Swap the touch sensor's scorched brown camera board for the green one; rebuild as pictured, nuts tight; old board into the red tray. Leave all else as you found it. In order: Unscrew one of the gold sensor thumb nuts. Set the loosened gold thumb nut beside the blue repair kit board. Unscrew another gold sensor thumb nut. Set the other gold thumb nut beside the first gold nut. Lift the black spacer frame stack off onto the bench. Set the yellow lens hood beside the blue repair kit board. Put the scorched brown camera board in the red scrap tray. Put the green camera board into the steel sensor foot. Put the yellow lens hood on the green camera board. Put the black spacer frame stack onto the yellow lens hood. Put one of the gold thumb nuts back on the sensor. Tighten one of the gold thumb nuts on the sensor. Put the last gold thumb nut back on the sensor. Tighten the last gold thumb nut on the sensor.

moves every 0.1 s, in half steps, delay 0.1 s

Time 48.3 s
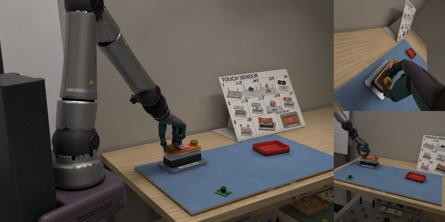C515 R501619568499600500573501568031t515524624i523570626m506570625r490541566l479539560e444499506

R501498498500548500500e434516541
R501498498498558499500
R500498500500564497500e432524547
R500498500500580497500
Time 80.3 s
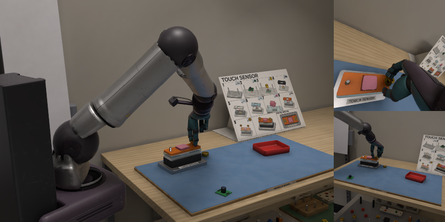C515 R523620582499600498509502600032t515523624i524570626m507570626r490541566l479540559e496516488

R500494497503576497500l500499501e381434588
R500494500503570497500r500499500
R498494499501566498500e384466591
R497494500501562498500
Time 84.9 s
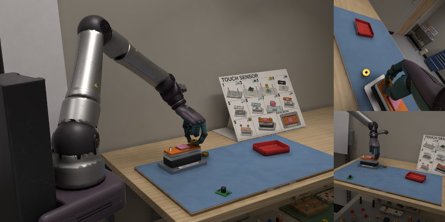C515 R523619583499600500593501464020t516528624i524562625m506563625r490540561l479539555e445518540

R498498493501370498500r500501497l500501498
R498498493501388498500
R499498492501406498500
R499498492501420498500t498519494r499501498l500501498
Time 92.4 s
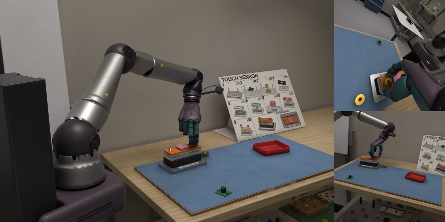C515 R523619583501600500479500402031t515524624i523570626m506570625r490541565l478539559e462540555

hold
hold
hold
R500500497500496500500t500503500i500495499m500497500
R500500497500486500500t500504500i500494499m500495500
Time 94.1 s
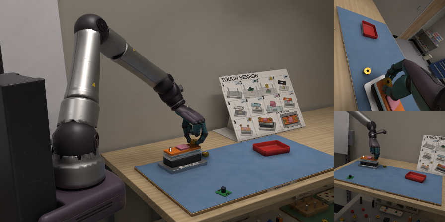C515 R523619582499600499599501484020t516529624i524564625m506564624r490540560l479540555e444513533

R501496496501390498500t500517495r500501497l500501498
R501496496503410500500
R501496496503424500500e579476431
R501496496502430501500t499516495r499501499l500501499
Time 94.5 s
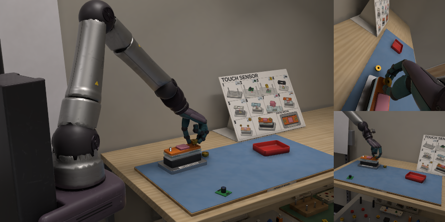C515 R523619582500600499589501546020t516530624i524564625m506565625r490541557l478541552e456506520

R501496496502436501500e596492424
R501496496502440501500
R501498496502442501500
R503496497502442501500e609520411
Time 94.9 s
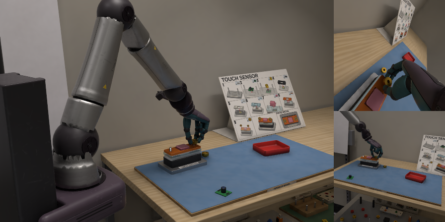C515 R523619582500600499564501577020t515530624i524565625m506565625r490542556l478541552e472506507

R503498497502434501500e615536406
R503498497502424501500
R501496496502414504500
R503496497502400504500
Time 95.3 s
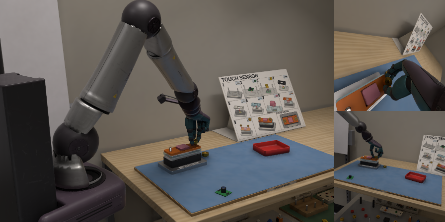C515 R523619582501600498528501596020t515530624i524564625m506565625r490542556l478541552e492513491

R503494497502386504500
R504494495503376503500e623636460
R503494497503370503500
R503496497502368501500
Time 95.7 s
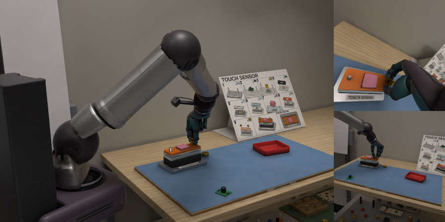C515 R523619582501600499471501596020t515530624i524564625m506565625r490542556l478541552e509529481

R501496498500368503500
R501496498499368502500
R501496498499368502500
R500496497499368502500
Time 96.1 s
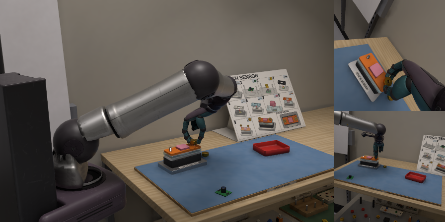C515 R523619582501600500407500538020t515530624i524564625m506565625r490542556l478541552e520551497

R500496497499370502500t502515496i498491498m499490497r500501499
R500496497497386500500
R500496497498408499500t503514496m500491497l500500499
R500496497498442499500t502510497i499494498m500494498e482512550
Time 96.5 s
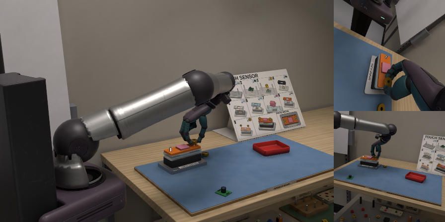C515 R523619582500600501406500466020t515530624i523564625m505565625r490543556l478541551e517556515

R500496497498470499500
Rt501513496i499493498m500493497
Rt501515496i499492498m500492497
Rt502517495i499491498
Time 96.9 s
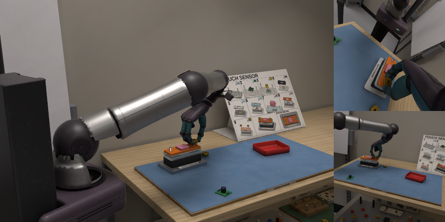C515 R523619582500600500414500449020t515529624i523564625m505565625r490543555l478541551e516557518

hold
R500498497500500500500
hold
hold
hold
R500498497500500500500
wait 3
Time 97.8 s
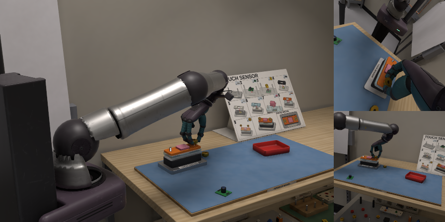C515 R523619582500600499415499448020t515529624i523564625m505564625r490543555l478541551e516557518

R500498497501514498500t501513496i499493497m500493497
R500496497501528498500t500505499i500497499m500497499
R501496496501554498500t500499500i500501500m500501500
R500496497500576500500t501497500i500503500m500503500
R500496497502600501500t501496500i499504500m500504500
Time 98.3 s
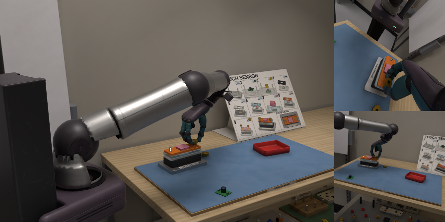C515 R523619582501600500408500460021t514528624i524564625m505566625r490543555l478541551e517557515

R500498497502616501500t501497500e522470393
R500498497502626501500i500502500
R498496499502630501500
R498496499502630501500
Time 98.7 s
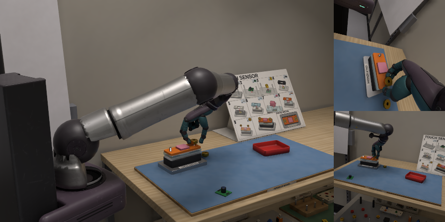C515 R524619582501600499405501531029t515525624i523569625m505570625r490543555l478541551e520549494

R497496497502632501500
R497498497503632500500
R497498497503632500500
R496500499503630500500
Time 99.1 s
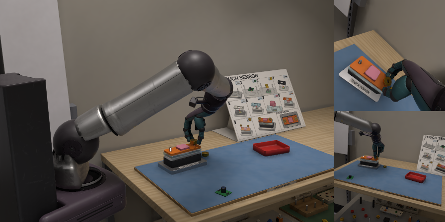C515 R523619582500600498454501589030t515525624i524569625m505570625r490543555l478541551e511531482

R497500497503628500500i500501500r500499502l500499501
R497500497501610498500r500498506l501498505
R500496497503592497500t500499500m501500500r500499505l501499504
R501494498503578497500r500497504l501498504e383438587
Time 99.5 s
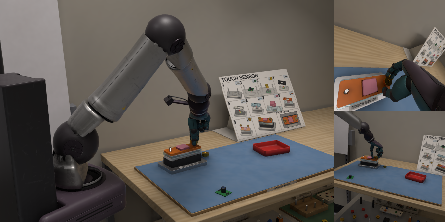C515 R523620582499600498523502597030t515525624i524570625m505570625r490541559l478540553e490512492

R500494500503570497500r500499505l501499504
R498494499501566498500
R497494500501562498500l500501503e387478591
R500494500501562498500r500500502l500500501
